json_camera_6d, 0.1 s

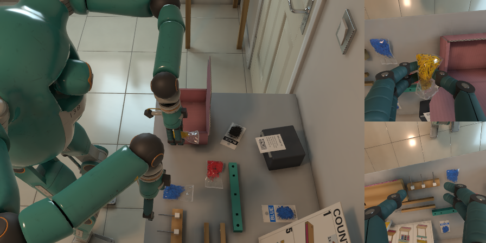R -72 200 936, 0 60 80, 16 -79 59, 68, tips 0 -43 146, 12 42 147, -12 42 147. L -10 44 1148, 16 60 79, 14 -80 58, 13, tips 0 15 145, 12 -16 146, -12 -15 146. Base. Camera 1073, 0 -60 -80
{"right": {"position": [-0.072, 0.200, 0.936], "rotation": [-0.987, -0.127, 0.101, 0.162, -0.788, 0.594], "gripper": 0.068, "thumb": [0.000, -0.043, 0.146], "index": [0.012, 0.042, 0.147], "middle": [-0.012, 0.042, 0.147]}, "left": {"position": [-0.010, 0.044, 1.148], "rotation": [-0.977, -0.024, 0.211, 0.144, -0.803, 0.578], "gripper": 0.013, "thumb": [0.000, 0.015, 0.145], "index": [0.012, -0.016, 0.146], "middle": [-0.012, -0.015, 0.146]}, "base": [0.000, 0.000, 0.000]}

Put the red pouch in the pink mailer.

{"right": {"position": [-0.072, 0.200, 0.936], "rotation": [-0.987, -0.127, 0.101, 0.163, -0.787, 0.595], "gripper": 0.069, "thumb": [0.000, -0.044, 0.146], "index": [0.012, 0.042, 0.147], "middle": [-0.012, 0.042, 0.147]}, "left": {"position": [-0.010, 0.044, 1.148], "rotation": [-0.977, -0.024, 0.211, 0.144, -0.803, 0.578], "gripper": 0.000, "thumb": [0.000, 0.012, 0.144], "index": [0.012, -0.013, 0.145], "middle": [-0.012, -0.013, 0.145]}, "base": [-0.026, 0.028, 0.051]}
